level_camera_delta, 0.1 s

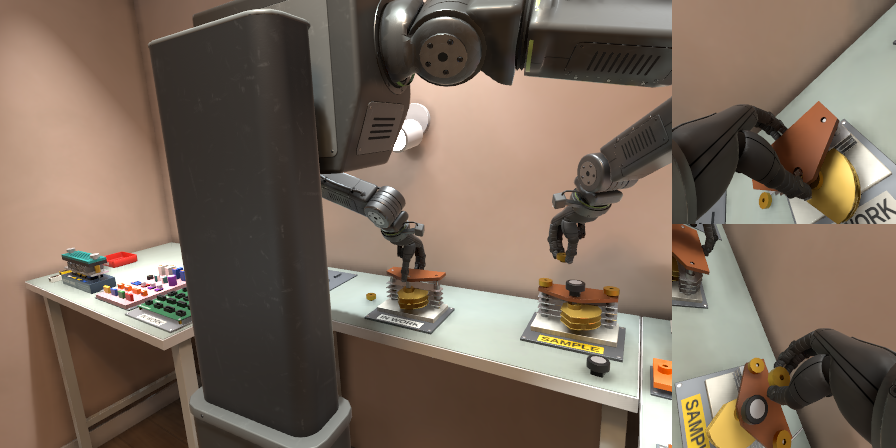R 440 262 784, 0 100 0, 0 0 100, 19, tips 13 23 104, 20 55 105, 6 55 105, -9 36 47, -18 35 43. L 160 324 930, -1 100 1, -60 0 -80, 66, tips 12 2 105, 20 -77 106, 5 -77 105, -8 -36 47, -18 -35 43. Base. Camera 425, -2 20 98, 100 8 0

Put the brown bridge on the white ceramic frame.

R500500500500500500485t501513497i499493498m500494498r500499500l500500500 L500513500500500500486t501484502i500508501m500507499r500501501l500500500 B500500500
